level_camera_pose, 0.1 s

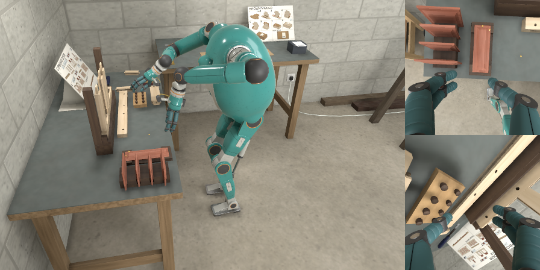R -365 826 1654, -72 69 -9, -38 -50 -78, 73, tips 0 -46 146, 12 45 147, -12 45 147. L -140 749 1158, -29 96 -7, -19 1 98, 56, tips 0 37 146, 12 -36 147, -12 -36 146. Base. Camera 1703, 1 57 82, 100 -1 0
R409706664428569491462450422073t500500500i500500500m500500500 L465687540471596493481501598056t500500500i500500500m500500500 B500500500

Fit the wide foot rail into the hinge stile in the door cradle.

R411707667434574491473465410074i500501500 Li500499500m500499500
